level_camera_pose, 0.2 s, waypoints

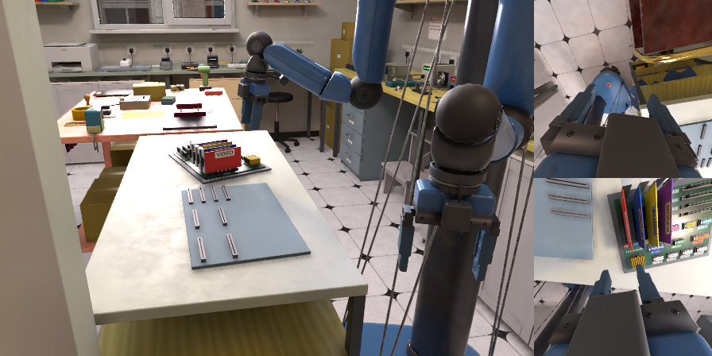R -50 305 1234, -13 99 3, -50 -9 86, 47. L 254 343 525, -1 100 -1, -98 -1 21, 94. Base. Camera 477, 0 37 93, 100 0 0
R487576559487599503450491586047 L563586381499600499402499521094 B500500500

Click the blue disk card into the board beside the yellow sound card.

R494572557484599503450489586087
